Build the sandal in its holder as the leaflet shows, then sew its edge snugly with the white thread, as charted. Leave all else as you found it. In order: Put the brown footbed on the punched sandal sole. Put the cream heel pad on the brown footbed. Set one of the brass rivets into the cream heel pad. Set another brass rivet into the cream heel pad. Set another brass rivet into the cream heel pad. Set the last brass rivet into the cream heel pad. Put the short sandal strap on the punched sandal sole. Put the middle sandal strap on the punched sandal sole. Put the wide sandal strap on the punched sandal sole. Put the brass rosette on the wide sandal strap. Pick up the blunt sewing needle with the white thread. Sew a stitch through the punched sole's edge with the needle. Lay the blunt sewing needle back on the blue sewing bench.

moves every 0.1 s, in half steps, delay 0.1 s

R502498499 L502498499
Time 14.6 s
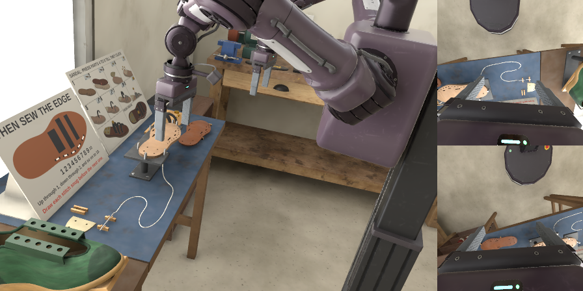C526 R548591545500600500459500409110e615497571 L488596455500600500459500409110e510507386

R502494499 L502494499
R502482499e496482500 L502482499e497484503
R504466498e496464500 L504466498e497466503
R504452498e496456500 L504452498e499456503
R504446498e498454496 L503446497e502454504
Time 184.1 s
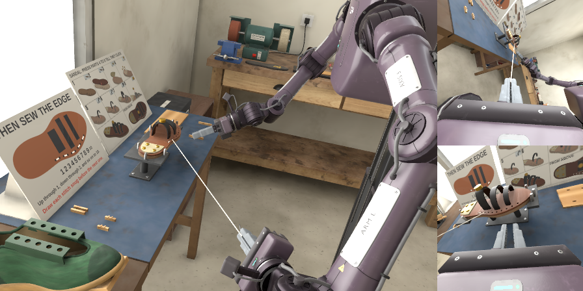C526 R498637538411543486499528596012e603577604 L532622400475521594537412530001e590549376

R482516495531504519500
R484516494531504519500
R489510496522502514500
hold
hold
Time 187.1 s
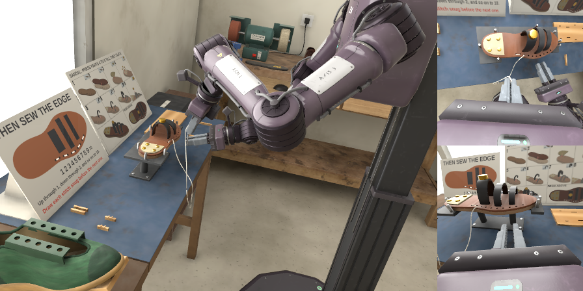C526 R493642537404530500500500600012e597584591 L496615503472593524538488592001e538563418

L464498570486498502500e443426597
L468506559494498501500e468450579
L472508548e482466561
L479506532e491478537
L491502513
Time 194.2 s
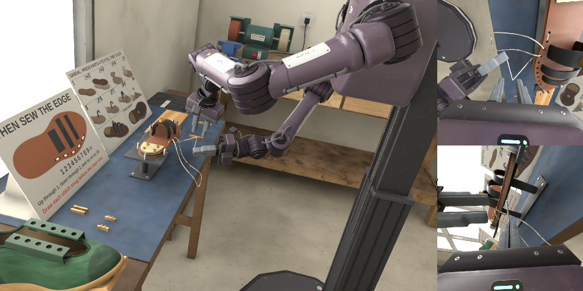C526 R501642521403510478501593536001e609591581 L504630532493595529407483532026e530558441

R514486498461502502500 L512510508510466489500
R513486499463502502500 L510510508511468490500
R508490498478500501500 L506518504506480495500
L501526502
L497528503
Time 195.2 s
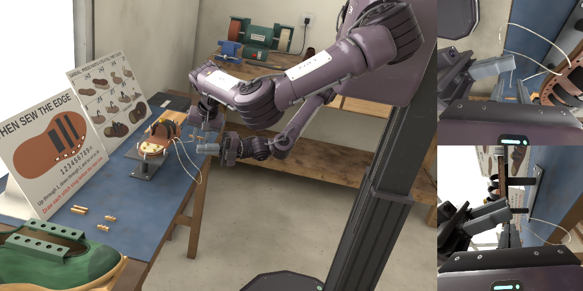C526 R503639521403502477500600509001e613592580 L505639534492594534401490506026e534565440

hold
L502498499
hold
hold
hold
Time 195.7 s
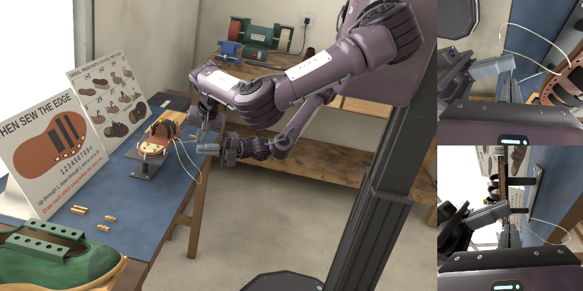C526 R503639521403502477500600509001e613592580 L505639534492594534401490506001e534565440

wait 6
R500498500500500500511
hold
hold
hold
R504500498
hold
R519498502 L501496497
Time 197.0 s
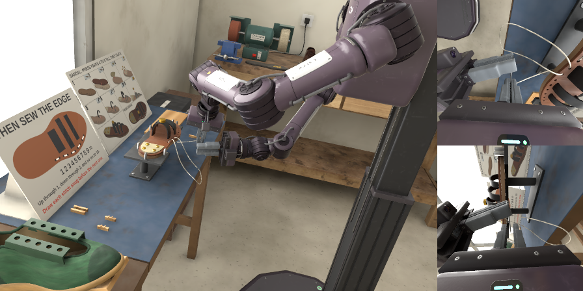C526 R503639521403502477500600509012e613592580 L505639534492594534401490506001e534565440

R547496511 L501494497
R560492516504500498500 L502490486
R551486520510496493500 L506486466
R535480519517492485500 L509486439500502504500
R522476519522490481500 L511490414501508511500e515488409
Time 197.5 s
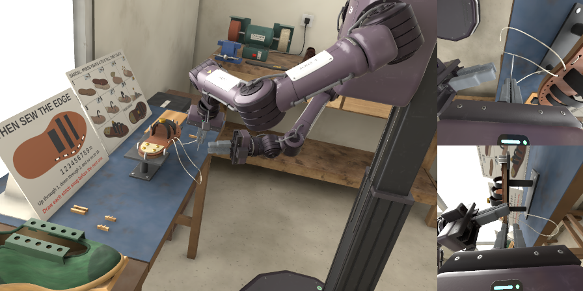C526 R514638524403506476503599512012e619589588 L505637530492594534401490506001e534565436

R513474518526488479500 L514498397502514519500e527482388
R508474518527488478500 L516504391500518524500
R503476516527488478500 L518506390500520529500
R498480514527488478500 L518506392500520529500
R491486513525488477500 L519506394500520529500
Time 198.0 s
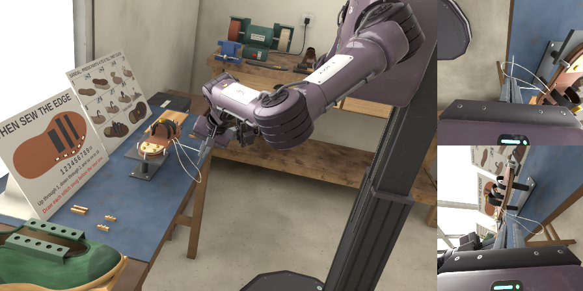C526 R517631529410532471520591537012e620578605 L509637503479591537406471519001e544560406

R485490511525488477500 L519508394500522529500
R483490510526488479503 L517508393502522528500
R482490508527488477500 L517506393503520530500
R479492507527488477500 L517504395501520530500
R480492509525488477500 L518504397501522530500
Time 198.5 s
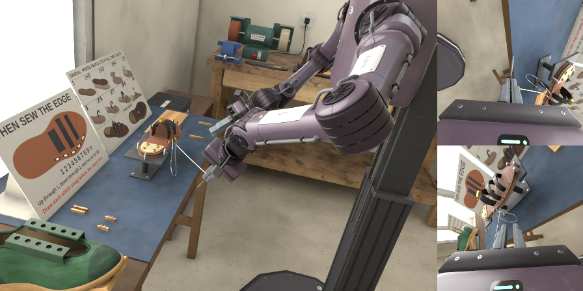C526 R513628532423557472532573560012e612571612 L513639474464583543423448536002e564544381

R480492509525488477503 L516506396501522530500
R478492510527488477496 L517506395501520530500
R479492512527488477500 L518504397501520530500
R481492511527488477500 L518504397500520529500
R481492511527488477500 L520504396500520529500
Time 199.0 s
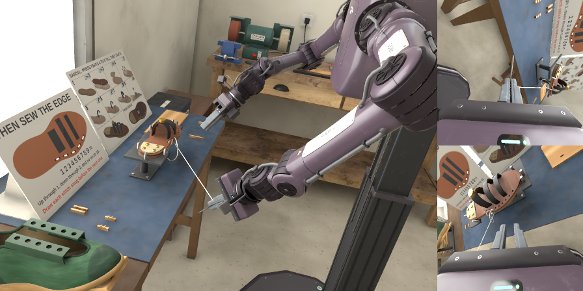C526 R506626535439577482537548580016e599570610 L518640444451570552449429549001e576529373

R481490511527488477500 L520506396501520530500
R484490512527488477500 L520506396501520530500
R483492510527488477500e412482444 L520504400500520529500
R483490510527488477500e405460452 L520502414500518524500
R484490508525486477500e399424468 L515502433500512520500
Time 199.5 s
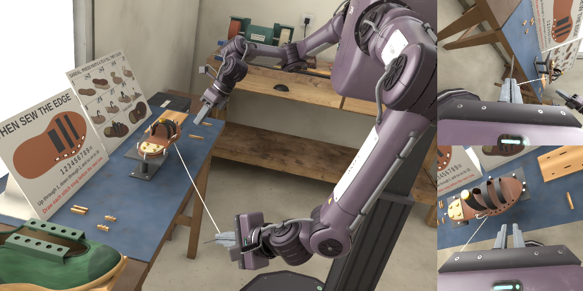C526 R500624538458591497535518592011e579570597 L523642415445556562481419556002e578528373

R487490510520490482503e412408481 L513502452501508513500
R495492513513496490500e451440490 L510500469501504506500
R503498507 L508498485
L506498495
R503500503500500500496
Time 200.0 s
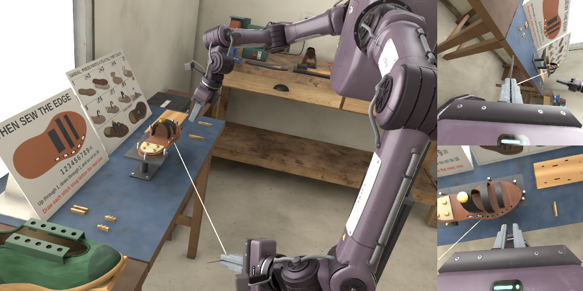C526 R497622540470595509529500596015e562555592 L525643403444550567493417556001e578534374

hold
hold
R502498499
hold
hold
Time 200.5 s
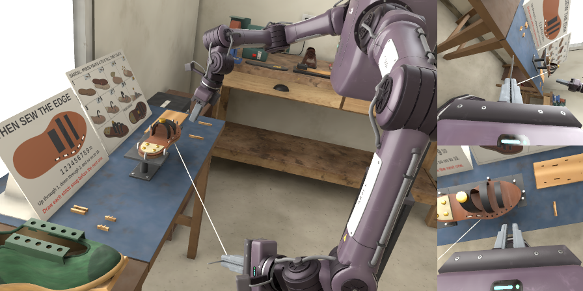C526 R497622540470595509529500596011e562555592 L525643402444550566493417556001e578534374

hold
hold
L498498525494500507500
L494500554488500512500
L492500579485500516500
L488498594482500519500
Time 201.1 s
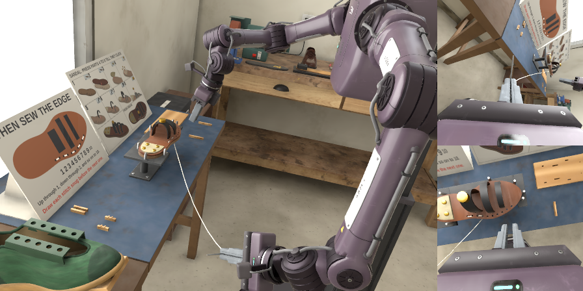C526 R497622540470595509529500596011e562555592 L524643410441550563498421561001e578533373

L487500601479500521500
L487500601479500521500
L489500600481502520500
L489500600481502520500e481544516
L487500601479500521500
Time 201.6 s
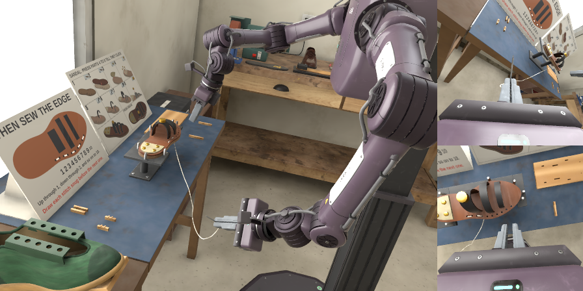C526 R497622540470595509529500596011e562555592 L521644437432549555512434574001e577538375

L487498601480500523500
L489498600479500521500
L489498600479500521500
L489500600481500522500
L489500600481500522500
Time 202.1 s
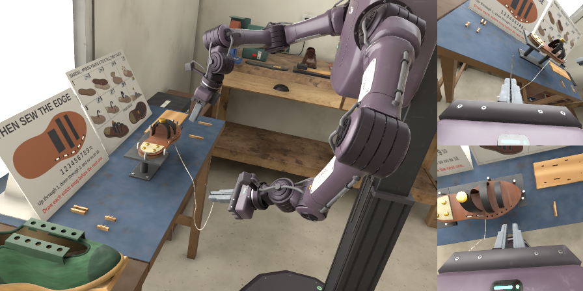C526 R497622540470595509529500596011e562556592 L517644465422544545524454585001e572555383

L489498600479500521500e483576568
L490498602479500521500e483574576
L488498603479500521500
L487498601479500521500
L489498600481502520500
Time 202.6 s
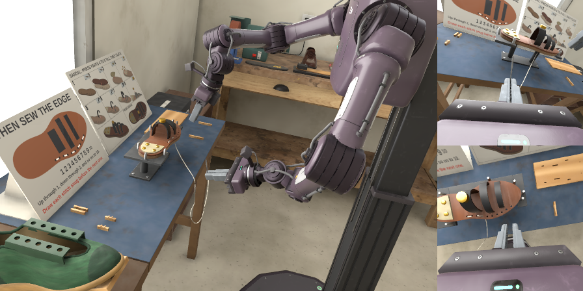C526 R497622540470595509529500596011e562556592 L513644493414536538531477592001e568577402

L488498598481502520500
L479504592481500520500
L470510582482500519500
L459516563490500511500
L453524546
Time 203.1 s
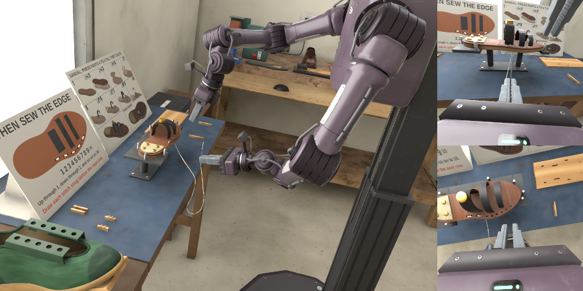C526 R497622540470595509529500596011e562556592 L506646518409525533534500594001e569590429

L446528532
L446528525
L451526518
L461520516
L479510507
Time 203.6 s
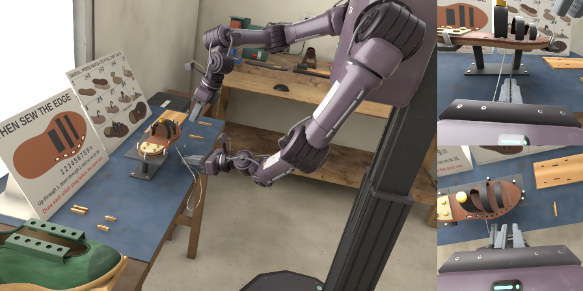C526 R497622540470595509529500596011e562556592 L491653526409525533534500594001e566591443

L496502502
hold
hold
hold
hold
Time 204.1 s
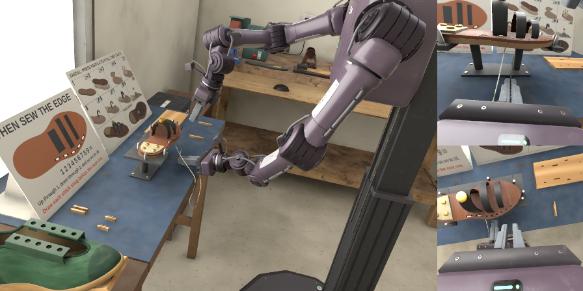C526 R497622540470595509529500596011e562556592 L490654526409525533534500594001e566591446

hold
hold
hold
hold
hold
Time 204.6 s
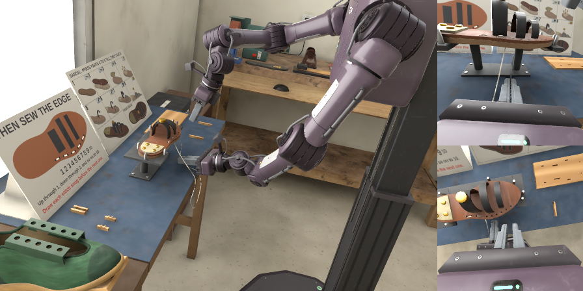C526 R497622540470595509529500596011e562556592 L490654526409525533534500594001e566591446

hold
hold
hold
hold
hold
R495508476e484488485 L494498501
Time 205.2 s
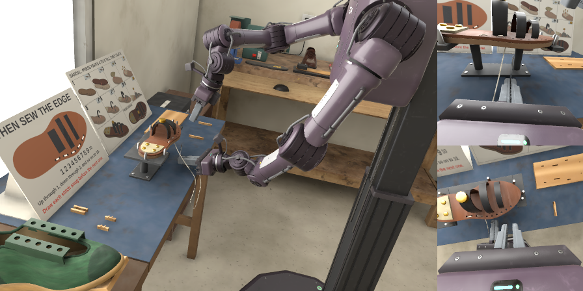C526 R497622540470595509529500596011e562556592 L490654526409525533534500594001e566591446

R488520455e468476469 L484496503
R481524445e465478457 L479496503501500502500
R480524448e474492453 L481498502
R480518461 L488496503
R479516479 L495496503
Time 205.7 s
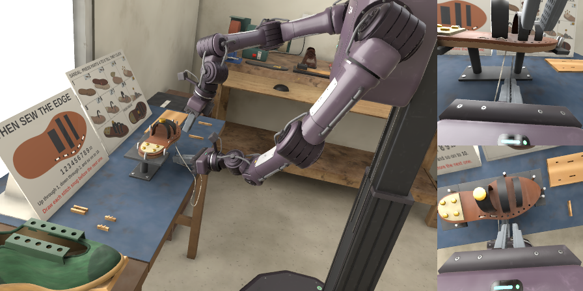C526 R492628528471595509529500596011e555552583 L485654527409525533534500594001e565590448

R477512493498500501500 L500496500
R475508498 L502492499
L502490499
R497500499 L502488499
L502488499
